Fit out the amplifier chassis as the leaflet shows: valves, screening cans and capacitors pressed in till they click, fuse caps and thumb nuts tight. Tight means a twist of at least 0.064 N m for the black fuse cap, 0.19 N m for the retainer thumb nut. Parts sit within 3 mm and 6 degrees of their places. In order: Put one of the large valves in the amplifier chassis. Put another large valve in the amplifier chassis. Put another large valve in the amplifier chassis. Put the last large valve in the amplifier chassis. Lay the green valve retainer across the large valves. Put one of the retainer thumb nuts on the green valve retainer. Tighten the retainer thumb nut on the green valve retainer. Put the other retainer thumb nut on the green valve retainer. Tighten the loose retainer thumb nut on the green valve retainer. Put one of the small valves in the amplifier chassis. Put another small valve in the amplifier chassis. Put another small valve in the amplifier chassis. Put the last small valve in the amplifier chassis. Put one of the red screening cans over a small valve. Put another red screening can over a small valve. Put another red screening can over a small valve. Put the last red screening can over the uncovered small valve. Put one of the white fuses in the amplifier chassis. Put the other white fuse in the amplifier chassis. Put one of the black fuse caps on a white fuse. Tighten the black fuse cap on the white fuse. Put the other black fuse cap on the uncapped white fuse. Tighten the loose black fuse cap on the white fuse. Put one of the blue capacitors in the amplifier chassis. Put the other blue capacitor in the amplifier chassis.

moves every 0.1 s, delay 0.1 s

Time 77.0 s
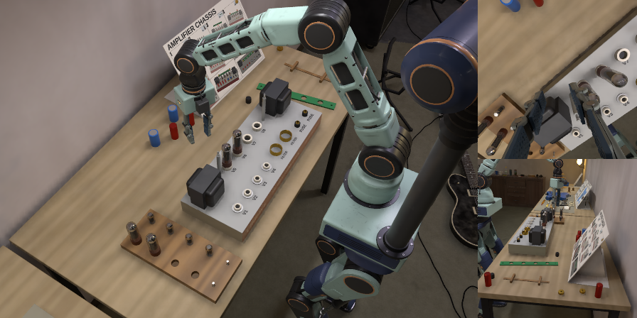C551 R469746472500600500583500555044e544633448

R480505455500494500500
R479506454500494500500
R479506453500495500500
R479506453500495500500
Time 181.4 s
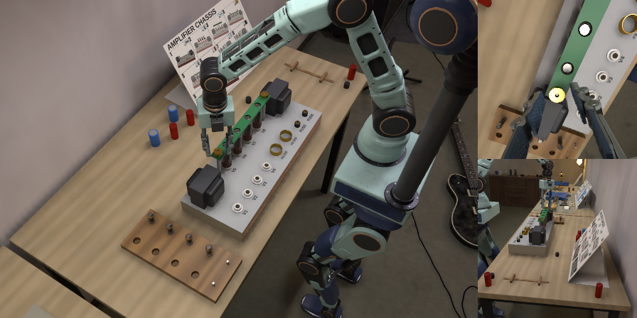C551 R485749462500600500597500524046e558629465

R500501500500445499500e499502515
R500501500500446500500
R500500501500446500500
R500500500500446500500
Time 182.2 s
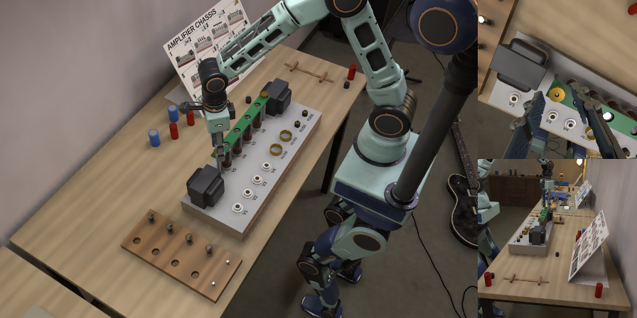C551 R485749462500600501466499594046e557631476

R500501500499446500500e498505518
R500500500499446499500
R500500501500447499500
R500500500500445500500
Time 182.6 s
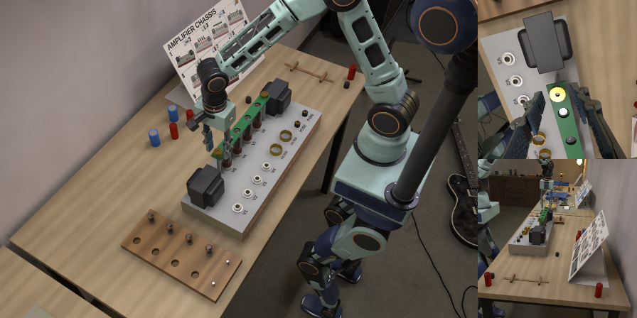C551 R485749462500600500408500539046e557633483

R500501500500446500500
R500501500500446499500
R500501500500446499500e497512522
R500500500499446499500
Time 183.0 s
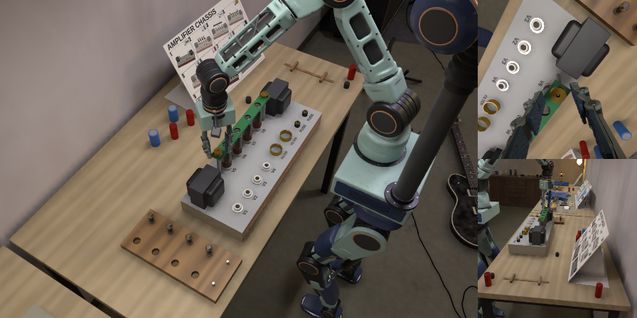C551 R484750461500600501409500458046e556636490

R500500500499446499500
R500500500500445499500
R500501500500445499500
R500501500499446499500
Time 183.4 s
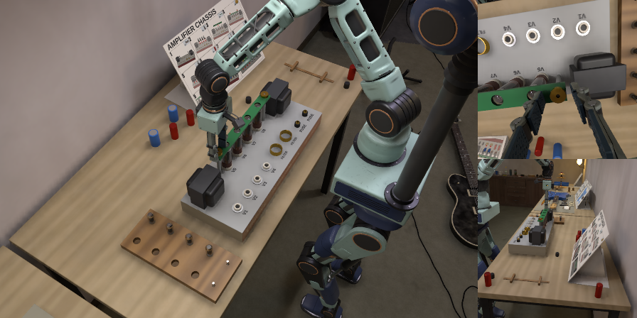C551 R484749461500600501471501404046e554642499

R500500500499446499500
R500500500500449500500
R500501499500469500500
R500501500500490499500
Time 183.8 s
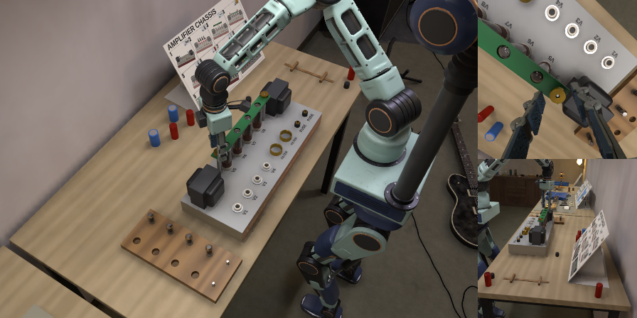C551 R484749461500600500545501411046e553648507

hold
hold
R500500500500501500467
hold
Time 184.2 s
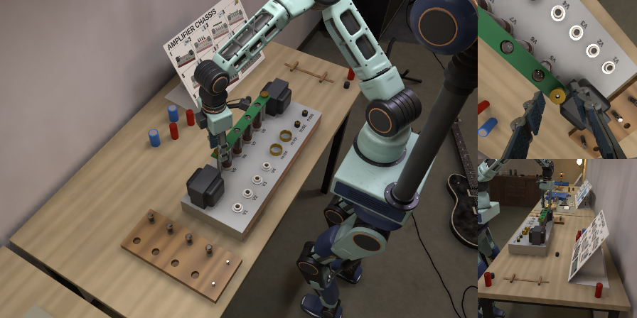C551 R484750461500600500548500412046e552649508

hold
hold
hold
hold
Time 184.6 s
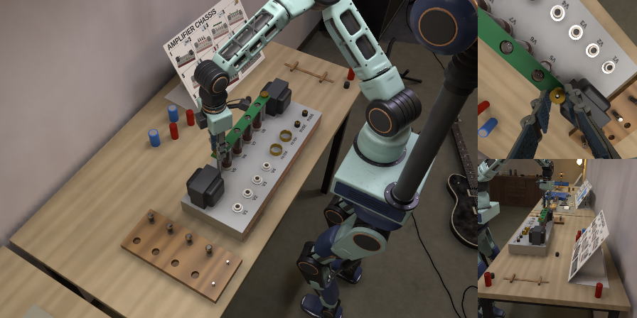C551 R484750461500600500548500412025e552649507

R500500500500503501500
R500500500500521501500
R500499500500541501500
R500499500500550501500e504487485
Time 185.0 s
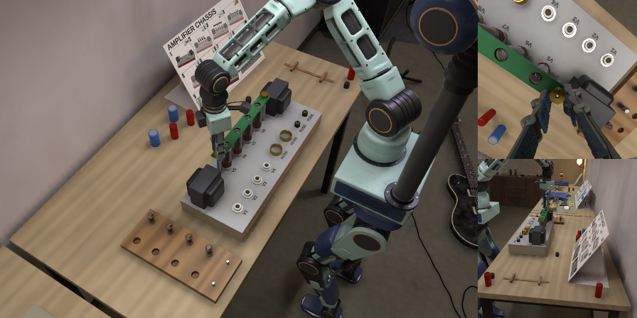C551 R484750461500600500527500404025e553648506

R500499500501551501500
R500499501501552501500
R500499501501551501500
R500499501501551501500
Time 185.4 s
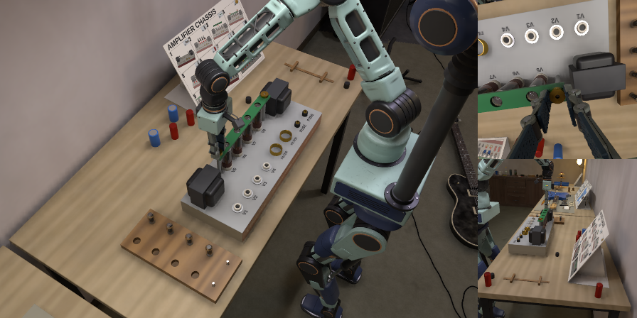C551 R484750461500600500451500413025e554642499

R500499501501552500500
R500499501501552500500
R500498501501551501500
R501498501501551501500
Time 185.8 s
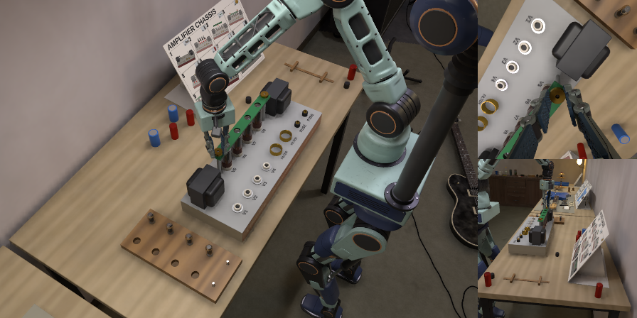C551 R484750461500600499403500474025e556637491

R501498501501551501500
R501498501501551500500
R501498501501551500500
R501498501501551500500
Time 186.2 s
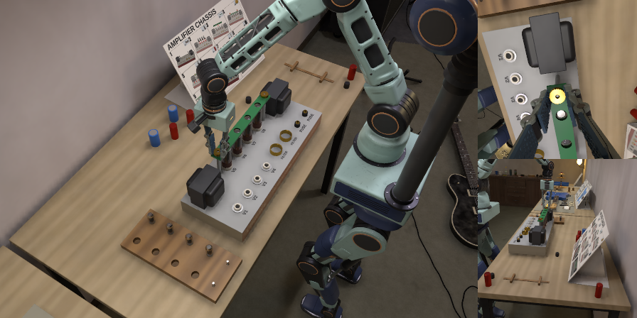C551 R484750461500600499413500550025e556634483

R501498501501551500500
R501498501501551500500
R502498501501551500500
R502497501501552500500
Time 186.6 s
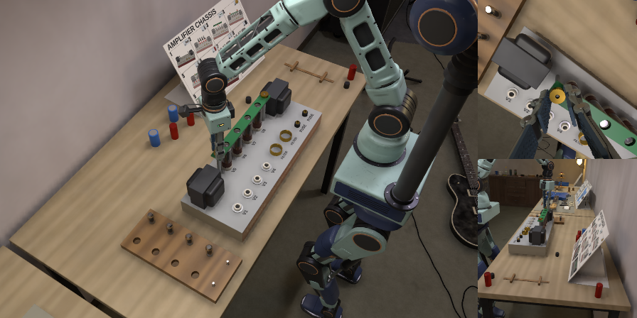C551 R484750461500600499473501596025e557632477

R502497501501551500500
R502497500501551500500e501497490
R502497500501551500500
R502497500501551500500
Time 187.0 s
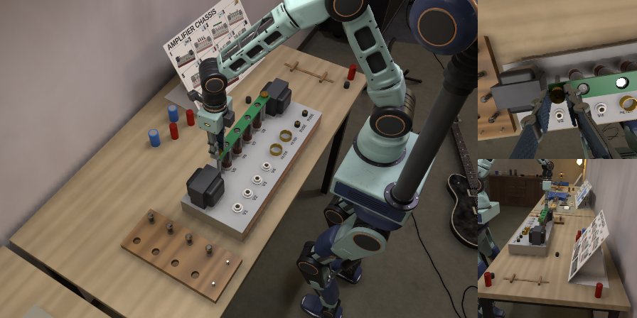C551 R484750462499600499550501587025e558630472

R501497500501551499500
R501497500500551499500
R501497500500551500500
R501497500500551500500
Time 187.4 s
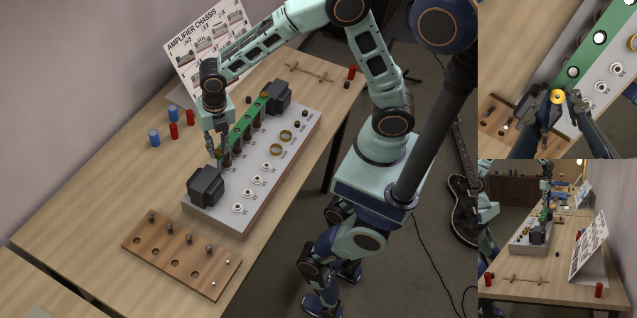C551 R484750462500600500596500526025e557630467

R501497500500552500500
R501497500500552500500
R501497500500551500500
R501497500500551500500
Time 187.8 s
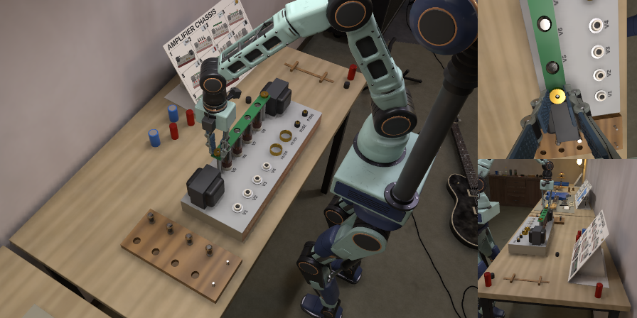C551 R485751462500600500586500450025e558629462

R500497500500551500500
R500497500500551499500
R500497500500547499500
R500497500500530500500
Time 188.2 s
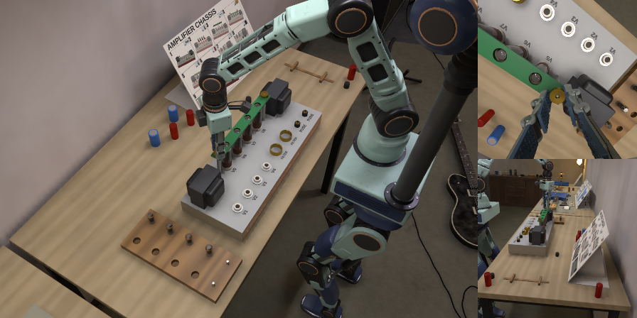C551 R485751462500600500527500404025e557630458

hold
hold
R500497500500500500500
hold
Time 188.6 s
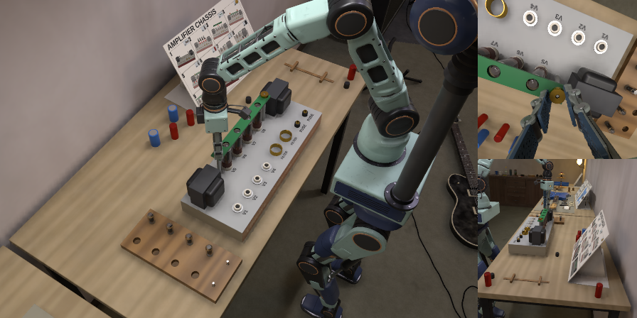C551 R485751462500600500510500400025e557630456

R500497500500500500521
hold
hold
hold
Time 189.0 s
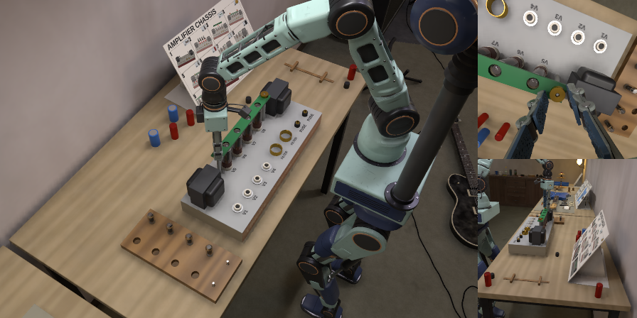C551 R485750462500600500509500400041e558630456

R501501500500496500500
R501500500500477500500
R500500500500457500500
R500500500500449500500
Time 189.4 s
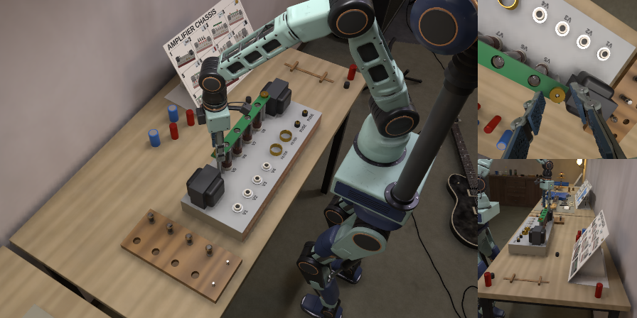C551 R485750462500600500533500406046e558629457

R500500500500447500500
R500500500500446500500
R500500500500447500500e500500514
R500500500500447500500
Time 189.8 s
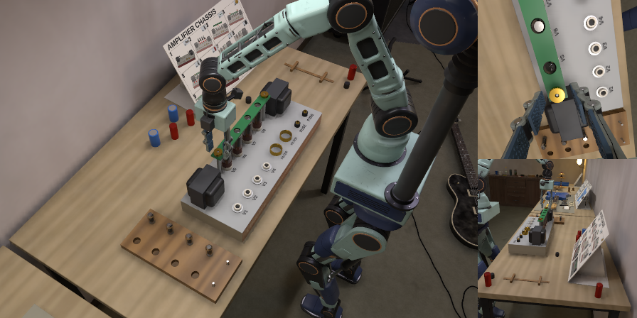C551 R485750462500600500592500460046e558629461

R500500501500447500500
R500501500500447500500
R500501500500447500500
R500500500500446499500
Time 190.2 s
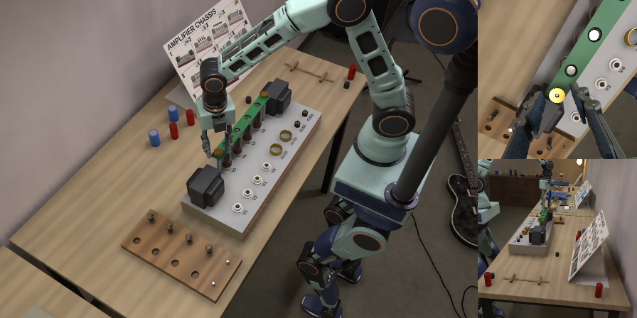C551 R484750462500600501592500539046e558630466

R500500500500447499500
R500500500499447499500
R500500500499447500500
R500500500500446500500
